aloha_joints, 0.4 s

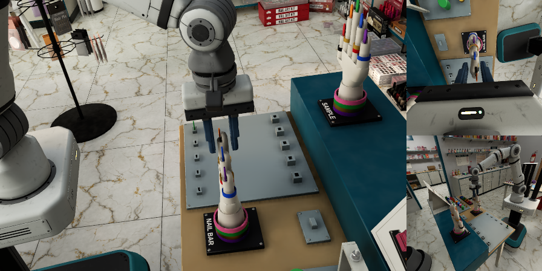R joints 28 20 95 0 64 69, 523 -250 220, 1 0 -100, -99 14 -1, 29. Torso joints 421. Camera 430 -781 649, 9 79 -60, 97 -20 -12
[0.497, 0.352, 1.656, 0.003, 1.125, 1.211, 0.26, 0.421]

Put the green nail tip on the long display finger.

[0.495, 0.337, 1.627, 0.003, 1.167, 1.212, 0.26, 0.421]
